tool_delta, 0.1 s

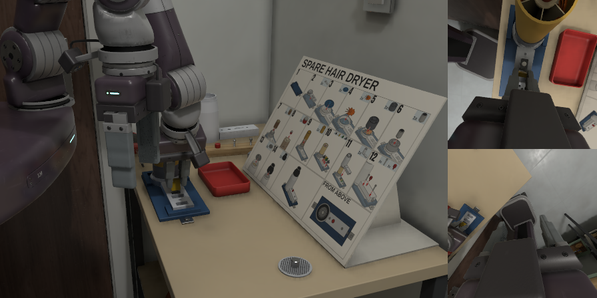R -113 227 541, 1 100 0, -22 0 -97, 71. L -97 375 826, -12 92 37, 95 0 32, 18. Base. Camera 429, 0 35 94, 100 0 0

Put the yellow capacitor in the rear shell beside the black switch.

R500500500 L499501503500500500482 B500500500
